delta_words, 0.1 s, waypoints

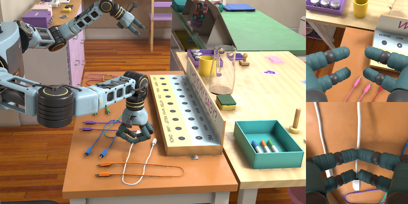R -47 671 1113, 0 100 0, -98 0 18, 0, tips 19 -5 109, 19 7 109, -19 8 109, -19 -9 109. L -39 459 1770, 73 64 22, 29 0 -96, 18, tips 19 17 109, 19 -17 109, -19 -17 109, -19 17 109. Base. Camera 696, 1 42 91, 100 -2 0

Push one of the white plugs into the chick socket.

R right 10 up 70 tipnear 4 ccw 8 tipright 6t500503498i500495496m500496497r500504497 L right 0 tipaway 0t500500500i500500500m500500500r500500500 B500500500
